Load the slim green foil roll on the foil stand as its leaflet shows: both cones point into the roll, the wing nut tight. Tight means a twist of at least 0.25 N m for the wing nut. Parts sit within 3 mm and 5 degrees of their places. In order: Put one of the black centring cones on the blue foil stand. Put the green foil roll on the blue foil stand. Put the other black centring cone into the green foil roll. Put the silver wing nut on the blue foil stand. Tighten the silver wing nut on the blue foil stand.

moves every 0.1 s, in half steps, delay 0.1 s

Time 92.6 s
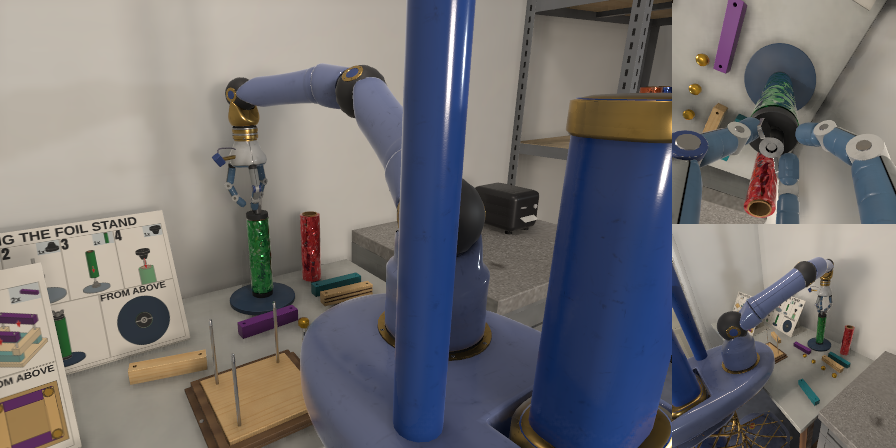C518 R447566510500600500457500590029t500470647i517510646m488513645e512503461

R499500502500516500500m493498502
R500500500500498500500
hold
hold
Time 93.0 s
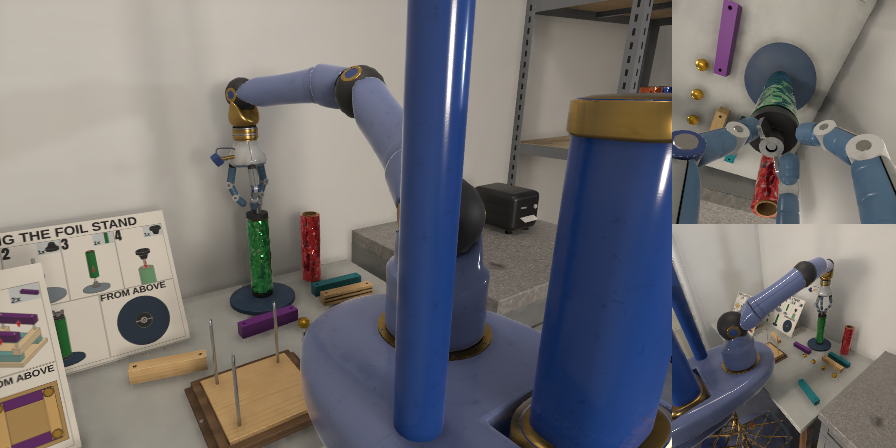C518 R447566510500600500461500592029t500470647i518510646m488512645e512503461

hold
hold
R500500500500510500500
R502500501500516500500
R501500503500520500500
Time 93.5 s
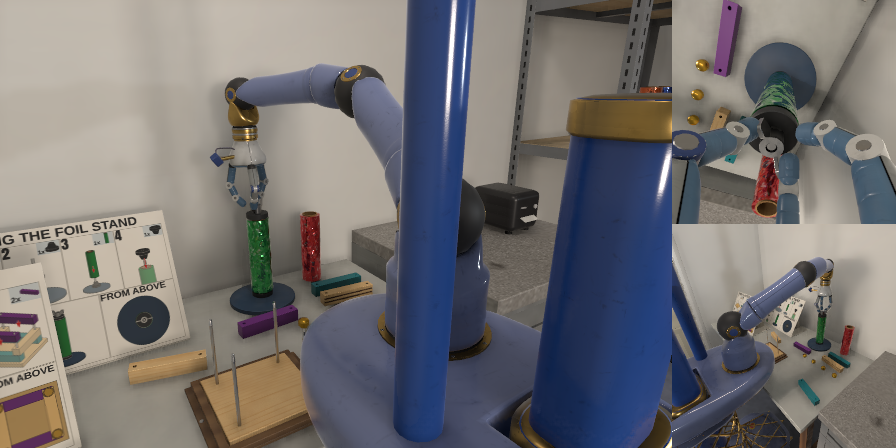C518 R447566510501600500463500593029t500470647i518510646m488513645e511503461

R499500502500520500500
R499500502500520500500e504506502
R501500503499520502500
hold
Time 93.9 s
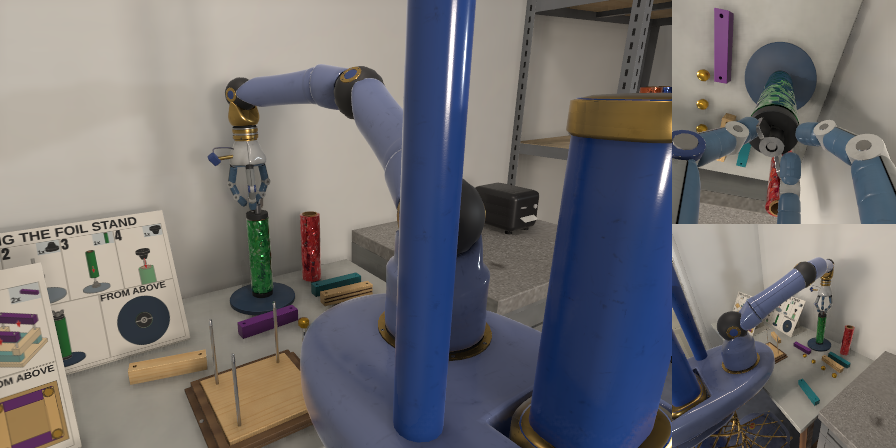C518 R447566510501600500476500597030t500469647i518510646m489513645e511503461

R500500500502506501500
hold
hold
R499500497500486500500
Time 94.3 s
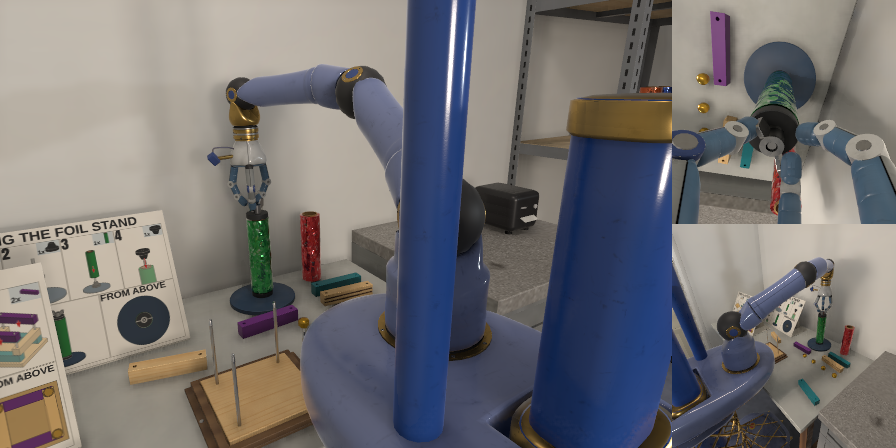C518 R447566510500600501479500598030t500469647i518510646m490514644e512503461

R498500495498470499500m492498502
R498498495498464499500t500500499i504502500m491502502
R500494496499464502500t500495500i510506501m486504502
R501488498499468502500t500492500i514508500m484506501
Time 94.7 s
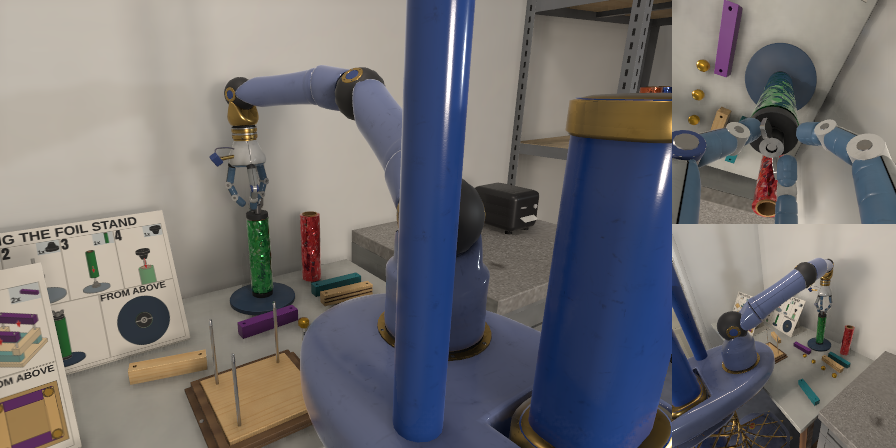C518 R447565510501600500461500592031t500471646i518510646m484513646e512504461

R501478498500476500500t500493500i512507500m487505500
R502462496500486500500
R506446492
R513426484
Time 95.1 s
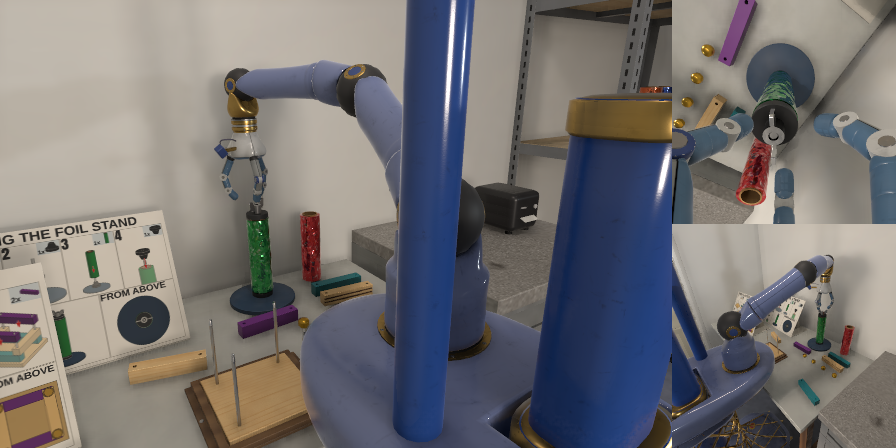C518 R447561509500600500445500584058t500463646i532518647m468518647e512502461

R518416477
R520416473
R517428475
R514448482
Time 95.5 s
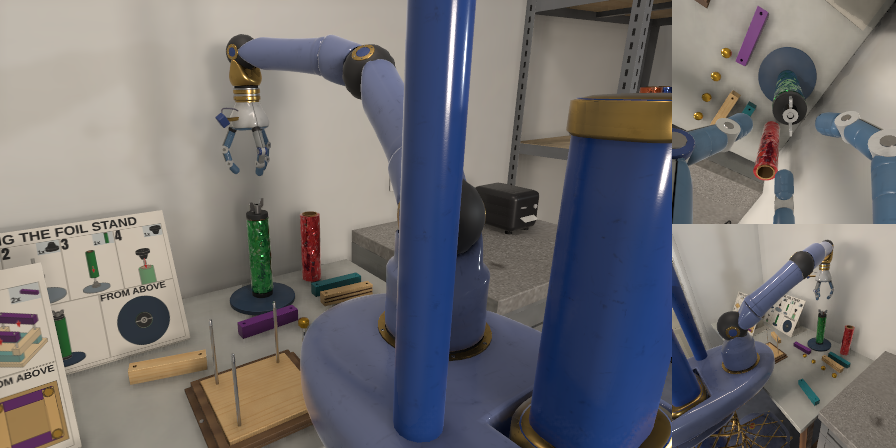C518 R451542504500600501445499583060t500462646i533519647m467519647e515494457

R510464487
R505482493
R501494498
hold
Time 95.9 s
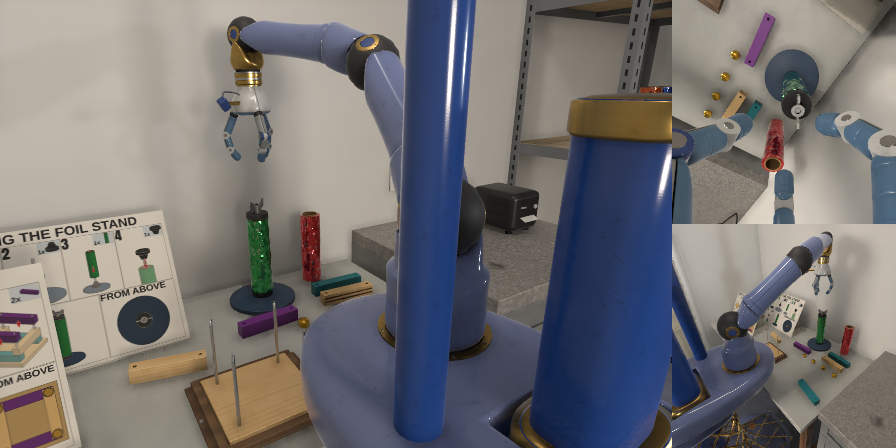C518 R452535501500600500445500583060t500462646i533519647m467519647e517491454

hold
hold
hold
hold
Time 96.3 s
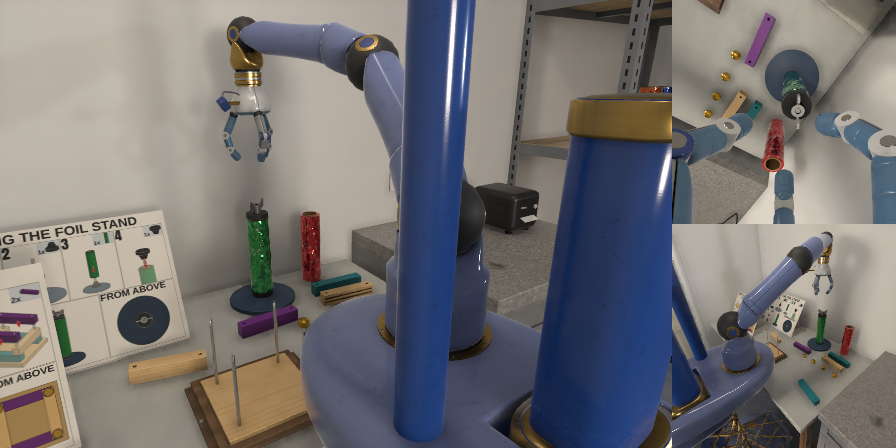C518 R452536502500600500445500583060t500462646i533519647m467519647e516491455

hold
hold
hold
hold
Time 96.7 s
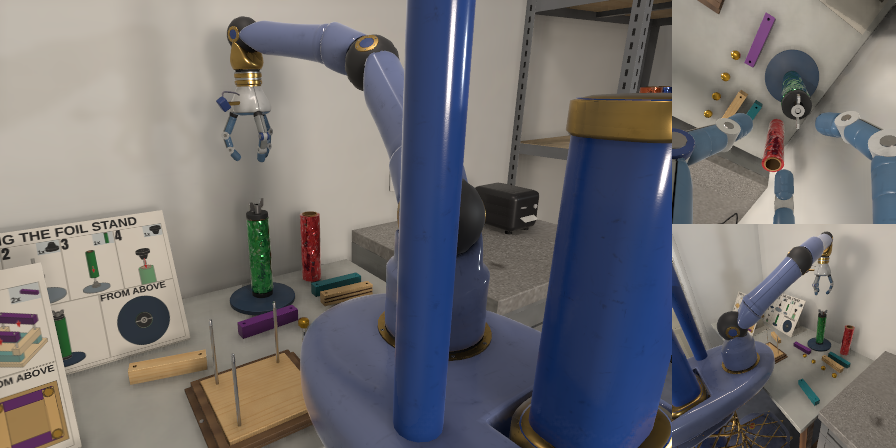C518 R452536502500600500445500583060t500462646i533519647m467519647e516491454

done
